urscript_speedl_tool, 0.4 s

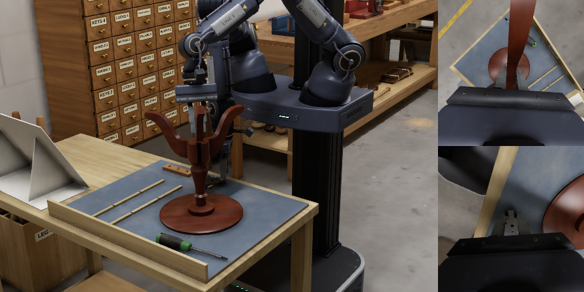R -7 792 1762, 1 100 0, -14 0 -99, 25. L -73 549 1514, 4 96 -28, -99 0 -12, 17. Base. Camera 848, -1 37 93, 100 3 0

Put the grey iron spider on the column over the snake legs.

speedl(in_tool([0.000, 0.000, 0.000, 0.00, 0.00, 0.00]), a=5) # right
rq_move(198) # right
speedl(in_tool([-0.002, -0.001, 0.013, 0.00, 0.00, 0.00]), a=5) # left
rq_move(254) # left
set_base([0.000, 0.000, 0.000])
